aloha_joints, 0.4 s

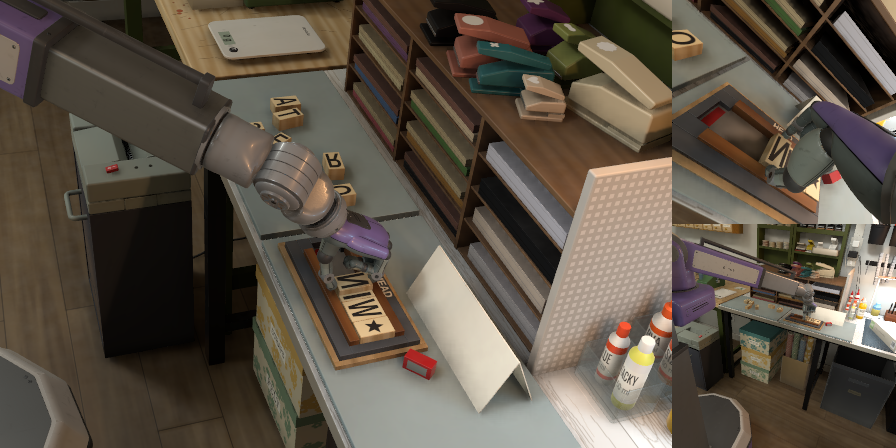R joints 45 73 185 30 -45 -53, 609 -459 803, 0 -2 -100, 99 -15 0, 24, tips 16 15 122, 15 76 123, 7 33 75, -8 29 69, -17 31 61. Torso joints 698. Base. Camera 75 -1214 1613, 43 66 -61, 87 -49 8
[0.793, 1.274, 0.185, 0.516, -0.788, -0.921, 0.26, 0.016, 0.015, 0.122, 0.015, 0.076, 0.123, 0.007, 0.033, 0.075, -0.008, 0.029, 0.069, -0.017, 0.031, 0.061, 0.698, 0.000, 0.000, 0.000]

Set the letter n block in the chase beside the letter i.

[0.794, 1.272, 0.185, 0.517, -0.786, -0.923, 0.28, 0.016, 0.014, 0.122, 0.015, 0.077, 0.123, 0.007, 0.033, 0.075, -0.008, 0.029, 0.069, -0.017, 0.031, 0.061, 0.698, 0.000, 0.000, 0.000]
